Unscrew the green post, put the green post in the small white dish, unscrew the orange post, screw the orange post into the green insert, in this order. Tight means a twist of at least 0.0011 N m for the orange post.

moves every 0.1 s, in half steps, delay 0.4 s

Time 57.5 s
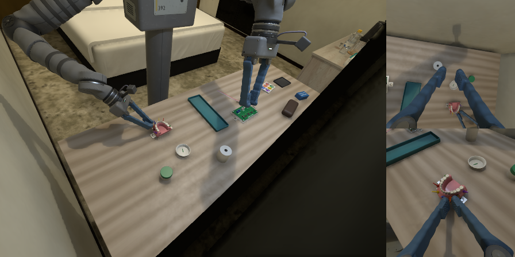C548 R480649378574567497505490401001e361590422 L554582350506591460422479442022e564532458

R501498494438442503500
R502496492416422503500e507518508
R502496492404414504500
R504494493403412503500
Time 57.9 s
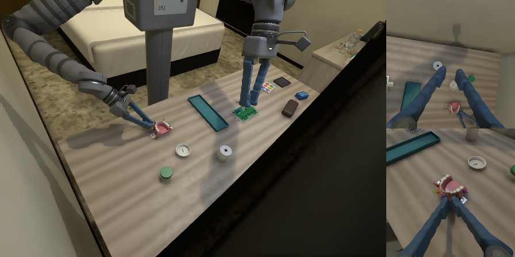C548 R480649378574567497506488401001e361590422 L554582350506591460422479442022e564532458

R505494494403412503500
R504492496403412503500
R505492498401412502500
R505492498400410504500e508520511
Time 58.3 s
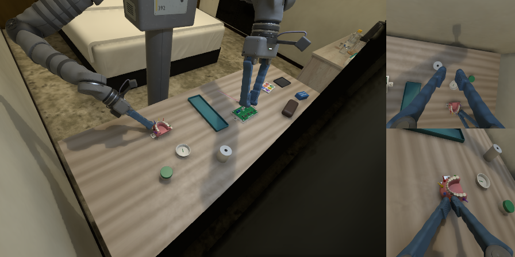C548 R480649377574568497546447429001e362592423 L554582350506591460422479442022e564532458

R504492500407414503500
R504494500434440503500
R502496501464468500500
hold
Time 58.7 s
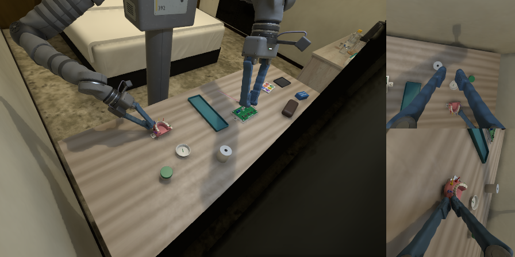C548 R481648376574567497567426499001e363595424 L554582350506591460422479442022e564532458

hold
hold
hold
R498496499
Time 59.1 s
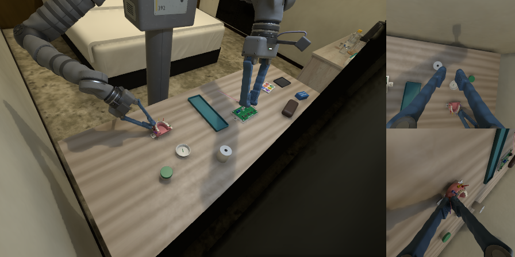C548 R481647376574567497561436547001e364597425 L554582350506591460422479442022e564532458

R496494500500500500510
R496494500500500500506
hold
hold
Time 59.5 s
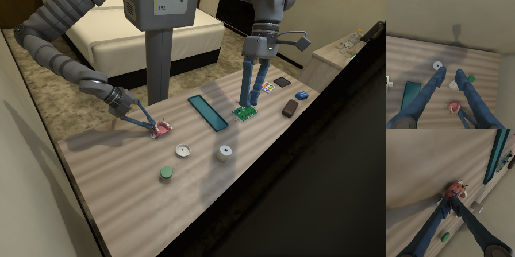C548 R481647376574567497561436547001e364597425 L554582350506591460422479442022e564532458

hold
hold
R500502500506504501500
R498504499534530499500
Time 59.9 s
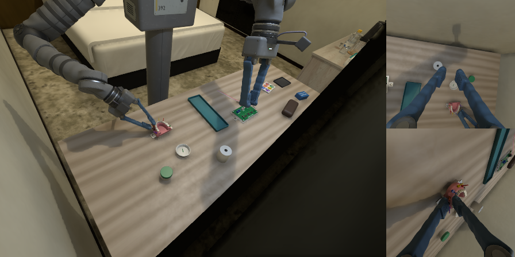C548 R481646376574567497561436547012e364597425 L554582350506591460422479442022e564532458

R495504497565558499496
R494506499589580497500
R494508499597590499500e494482490
R495508502601592499500e495484493
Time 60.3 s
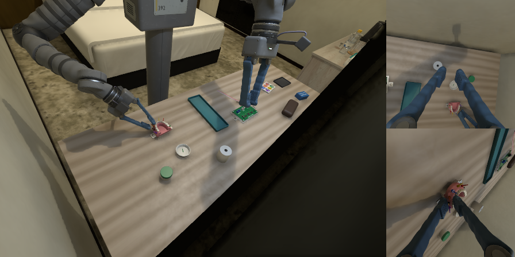C548 R481646376574567497561435544012e364597425 L554582350506591460422479442022e564532458

R494508504601594499500
R494506504601594499500
R496506507601594499500
R496504509599594498500
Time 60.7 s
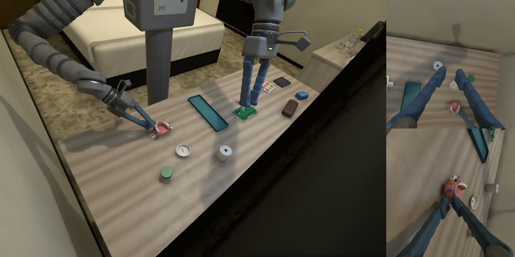C548 R480647376573568497566428479006e363594423 L554582350506591460422479442022e564532458

R498502508595588498500
R501504507567562500500
R503504504536534500500
R504504502
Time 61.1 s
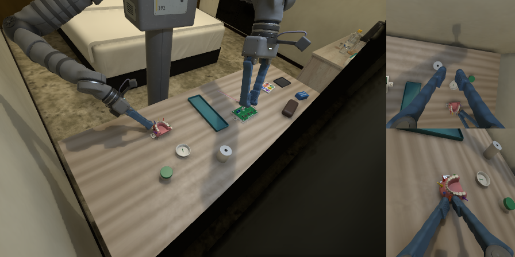C548 R479649377572569498534461415006e362590422 L554582350506591460422479442022e564532458

R502500501503502499494
Re503508504
R500500500500500500500
hold
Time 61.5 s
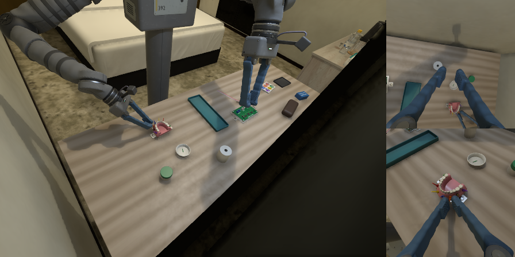C548 R479649378572569498502495400006e361588420 L554582350506591460422479442022e564532458

hold
hold
R500500500496494500500
R502500496469470500500
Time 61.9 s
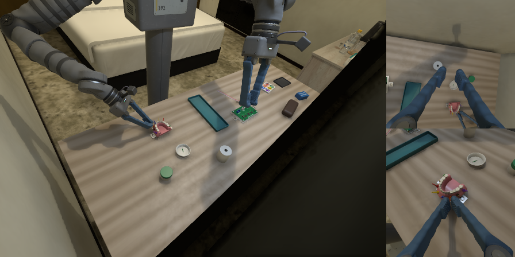C548 R479649378572569498501496400002e361589420 L554582350506591460422479442022e564532458

R501498494439442501500
R502498492416420503500
R504496493407412503500
R504496493404410504500e508520506
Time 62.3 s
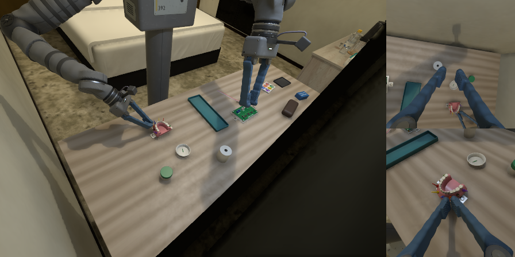C548 R479649378572569498503494400001e361589421 L554582350506591460422479442022e564532458

R505494494405408502500e509520509
R504494496405408502500
R506494496405408502500
R505494498403408503500
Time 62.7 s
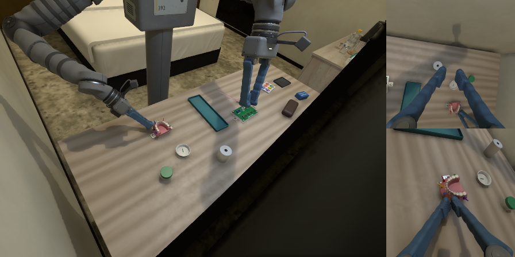C548 R480649377572569498544452425001e362590421 L554582350506591460422479442022e564532458

R506494501408414501500
R504494500435438501500
hold
R500498500488488501500
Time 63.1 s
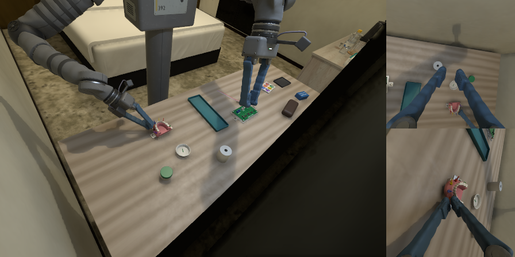C548 R481648376572569498569428502001e364594422 L554582350506591460422479442022e564532458

hold
hold
hold
R498498499
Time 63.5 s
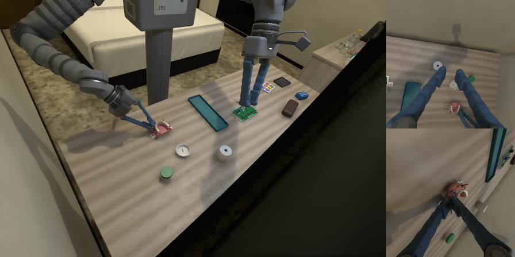C548 R481647376572569498564435540001e364595422 L554582350506591460422479442022e564532458

R496496500500500500510
R496496500500500500506
hold
hold
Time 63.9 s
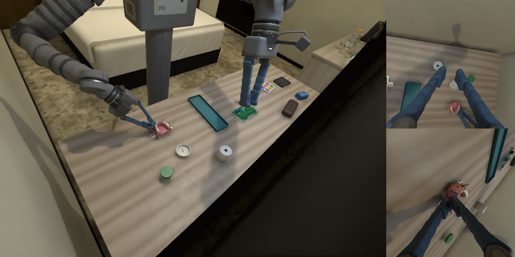C548 R481647376572570498564435541001e364595422 L554582350506591460422479442022e564532458

hold
hold
R500500500504506500500
R498502499532530498500
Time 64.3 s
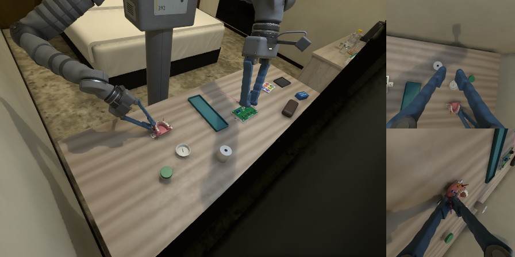C548 R481647376572569498564435541016e364594422 L554582350506591460422479442022e564532458

R496504498562558497496e497496501
R494506499584580497500e495492497
R493506501592588499500e493488496
R494506504595592498500
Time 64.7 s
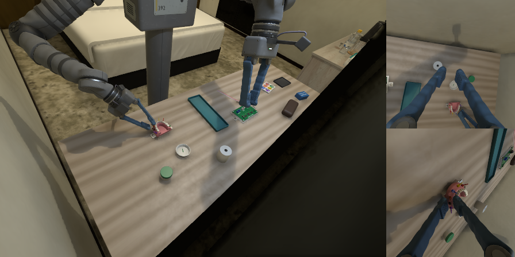C548 R481647376572570498565434539012e364594422 L554582350506591460422479442022e564532458

R496506504595592498500
R496506504596592496500
R496504504596592496500
R496504507596592496500
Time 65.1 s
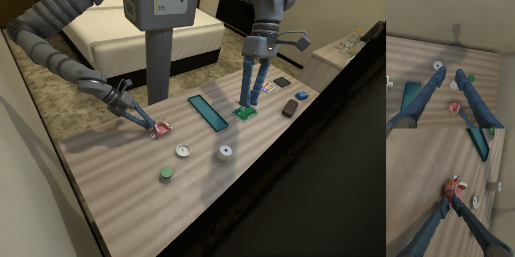C548 R480648376572569498567430475006e363593422 L554582350506591460422479442022e564532458

R498502508590586498500e494484495
R501504507565562499500
R504504504
R504504502513512500500
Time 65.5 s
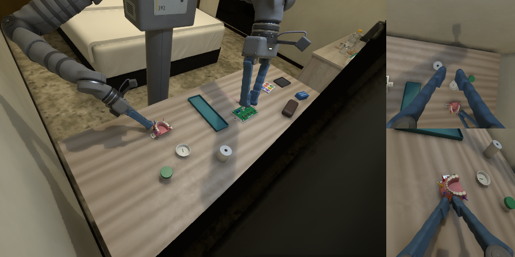C548 R479648377572569498534462414006e362590421 L554582350506591460422479442022e564532458

R502502501504502500494
hold
hold
hold
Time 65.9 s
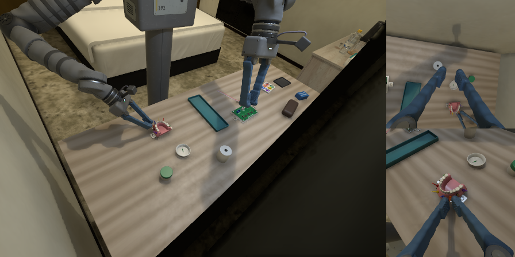C548 R479649378572569498501495400006e361588420 L554582350506591460422479442022e564532458

hold
hold
R501500498494496499500
R502498496469470500500
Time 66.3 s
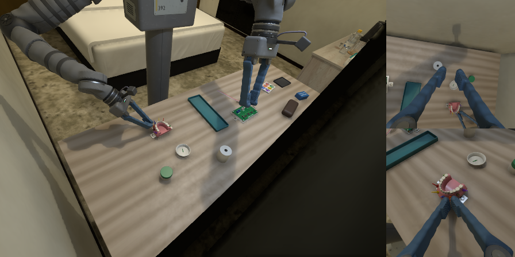C548 R479649378572569498501496400001e361588420 L554582350506591460422479442022e564532458

R501498494438442503500
R502498492416420503500
R504496493407412503500
R504494493405408502500e507520508
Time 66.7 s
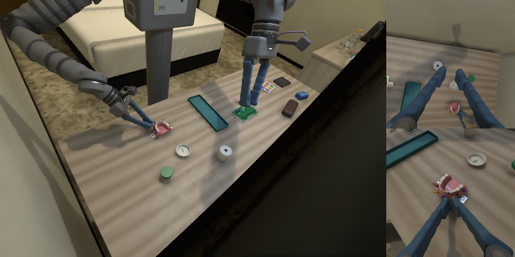C548 R479649378572569498503494400001e361588420 L554582350506591460422479442022e564532458

R505494494405408502500
R506494496403408501500
R505494498403408501500
R507494499403408501500
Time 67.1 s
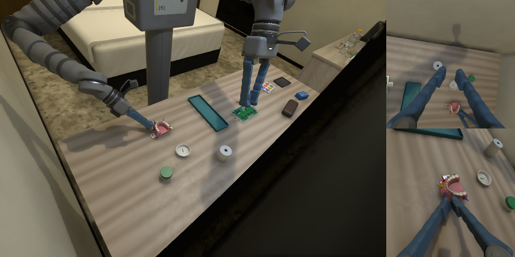C548 R480649377572570498550447431001e362590421 L554582350506591460422479442022e564532458

R506494501410414502500
R504496500436438502500
R502498501466468501500
hold
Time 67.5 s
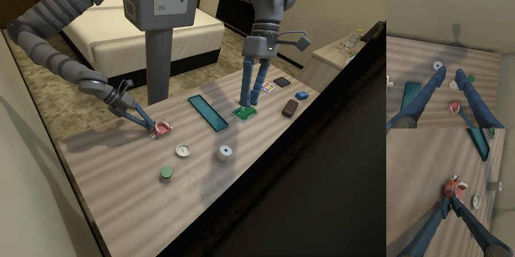C548 R481648376572569498569428493001e363593422 L554582350506591460422479442022e564532458

hold
hold
hold
R498498499
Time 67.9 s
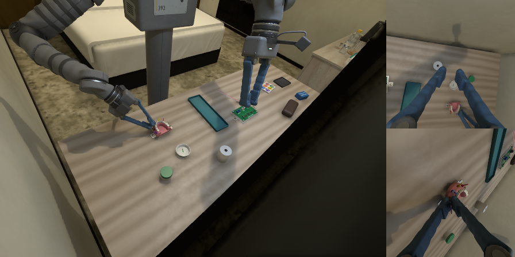C548 R481647376572569498564435540001e364594422 L554582350506591460422479442022e564532458

R496496500500500500510
R496496500500500500506
hold
hold
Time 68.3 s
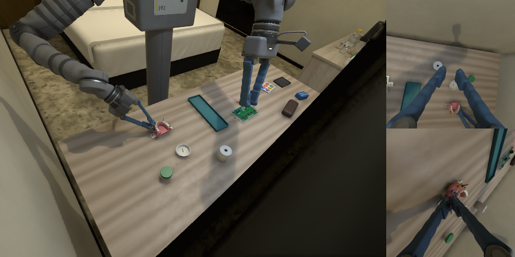C548 R481647376572569498564435541001e364594422 L554582350506591460422479442022e564532458

R500500500504504500500
R498502499531530500500e500500500
R496504498561558499496
R494506499584580497500
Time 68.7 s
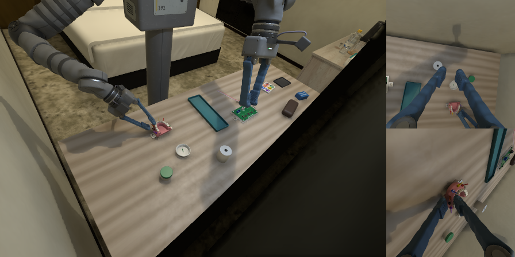C548 R481647376572569498564435541012e363594422 L554582350506591460422479442022e564532458

R493506501593588497500
R494506504595592498500
R496506504595592498500e493484496
R496506504595592498500
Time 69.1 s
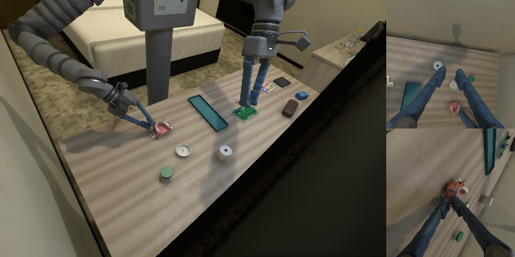C548 R480647376572569498569429512006e363594422 L554582350506591460422479442022e564532458

R496504504596592496500
R496504507596592496500
R498502508591586496500
R501504507565562499500
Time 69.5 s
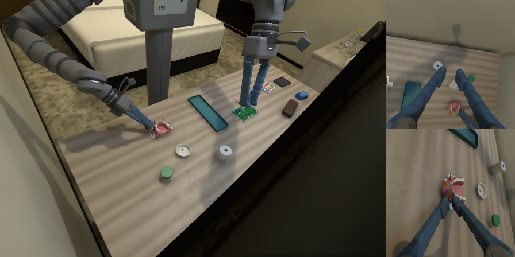C548 R479648377572569498554442440006e362590421 L554582350506591460422479442022e564532458

R504504504
hold
R503502499503502499494
hold
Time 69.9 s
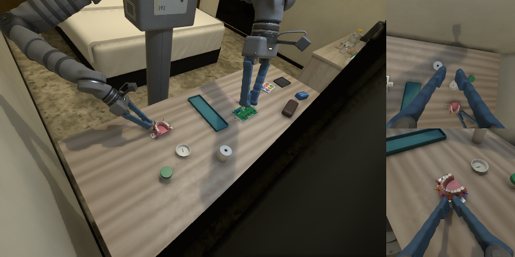C548 R479649378572569498506490401006e361587420 L554582350506591460422479442022e564532458

R500500500
hold
hold
hold
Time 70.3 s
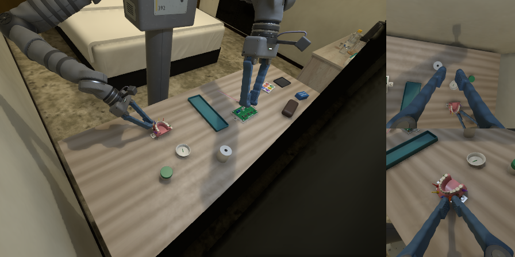C548 R479649378572569498501496400006e361587419 L554582350506591460422479442022e564532458

R500500500496496500500
R499500497469470500500e502510505
R501498494438442503500e505516507
R502498492416420503500e505518507
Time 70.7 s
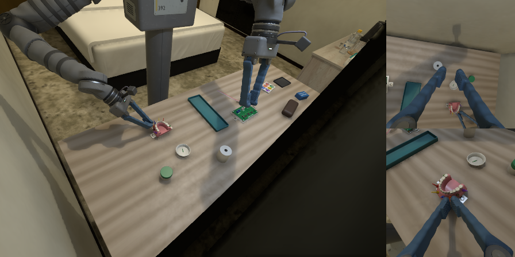C548 R479649378572569498501496400001e361587419 L554582350506591460422479442022e564532458

R502496492407412503500e506518505
R504494493405410502500e506518505
R505494494405408502500e508518506
R504494496405408502500
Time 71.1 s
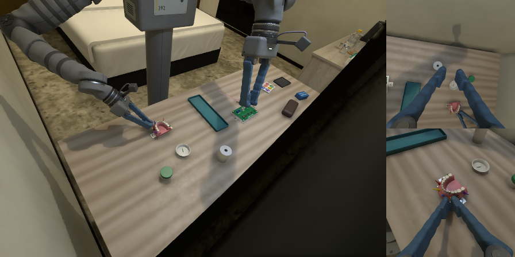C548 R479649377572569498522475406001e361588420 L554582350506591460422479442022e564532458

R505494498405408502500
R505492498403408501500
R506492501408414501500
R504494500435438501500
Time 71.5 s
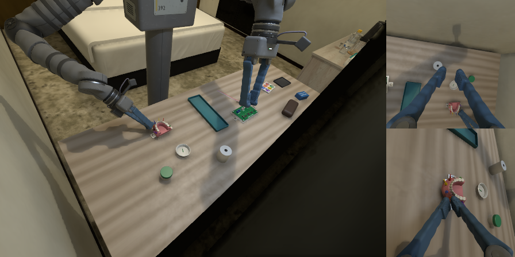C548 R480648376572569498562435455001e363591421 L554582350506591460422479442022e564532458

hold
R500498500488488501500
hold
hold
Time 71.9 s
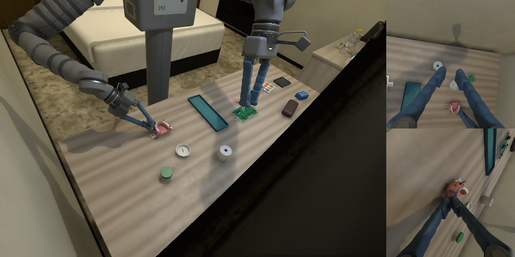C548 R481647376572569498566433534001e364594422 L554582350506591460422479442022e564532458

R498498499
R496496500500500500510
R496496500500500500506
hold
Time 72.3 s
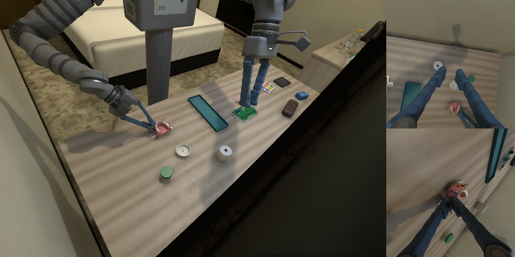C548 R481647376572570498564435541001e364594422 L554582350506591460422479442022e564532458

hold
hold
hold
R500500500504506500500
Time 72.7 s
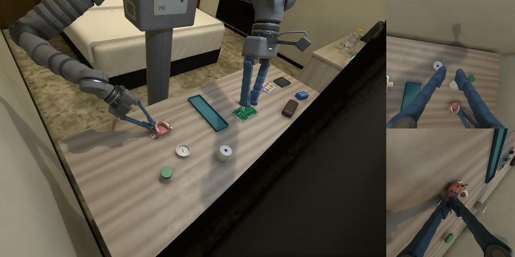C548 R481647376572569498564435541002e364594422 L554582350506591460422479442022e564532458

R498502499532530498500
R496504500562558497496e496494500
R494506499584580497500e495490497
R493506501593588497500e493488496
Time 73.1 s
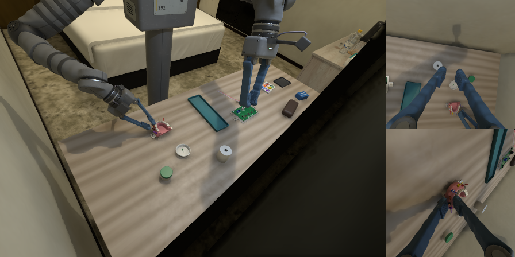C548 R481647376572570498564435541012e364593422 L554582350506591460422479442022e564532458

R495506502595592498500e494484495
R494508504595592498500
R496506504595592498500
R496504507595592498500
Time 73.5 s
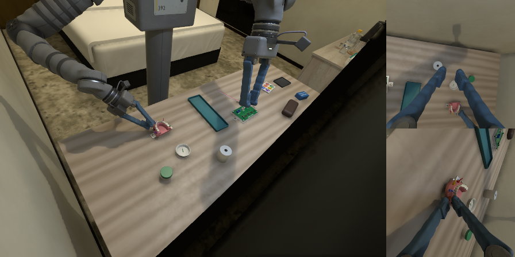C548 R480647376572569498569428494006e363593422 L554582350506591460422479442022e564532458

R498502508596592496500
R498502508591586496500
R501504507566562497500
R503504504
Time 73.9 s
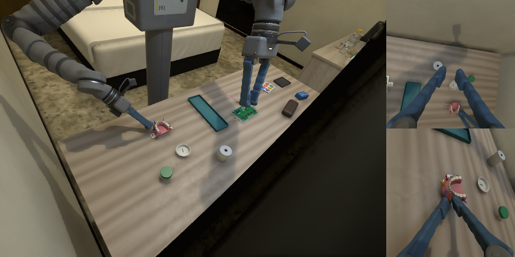C548 R479648377572569498540456419006e361589420 L554582350506591460422479442022e564532458

hold
R503502499502502501494
hold
R500500500500500500500
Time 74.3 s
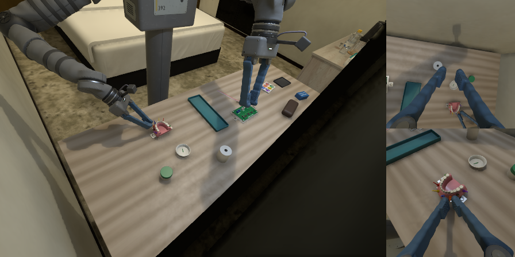C548 R479649378572569498502494400006e361586419 L554582350506591460422479442022e564532458

hold
R500500500496496500500
R499498497469470500500e502510505
R501498494438442503500e504516506
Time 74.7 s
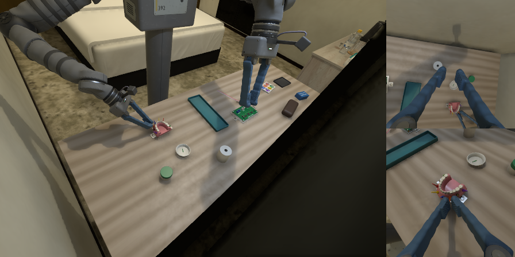C548 R479649378572569498501495400002e361587419 L554582350506591460422479442022e564532458

R502498492416420503500e505518507
R502496492407412503500e506518505
R504494493405408502500e506518505
R505494494405408502500
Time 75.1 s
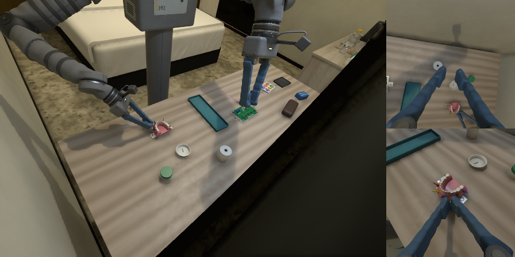C548 R479649378572569498510486401001e361587419 L554582350506591460422479442022e564532458

R504494496405408502500
R505494498405408502500
R504492500403408501500
R506492501410414502500
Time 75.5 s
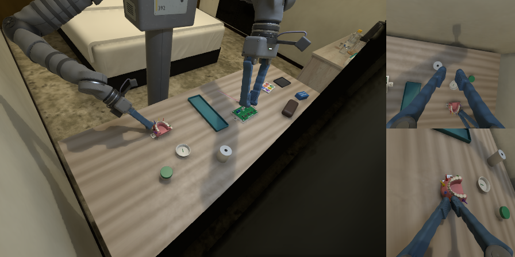C548 R480649376572569498554442439001e362590420 L554582350506591460422479442022e564532458

R504494502435438501500
hold
R500498500
hold
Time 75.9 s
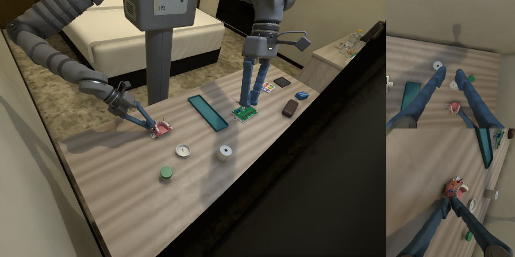C548 R481648376572569498568430521001e364593421 L554582350506591460422479442022e564532458

hold
hold
R498498499
R496496500500500500510
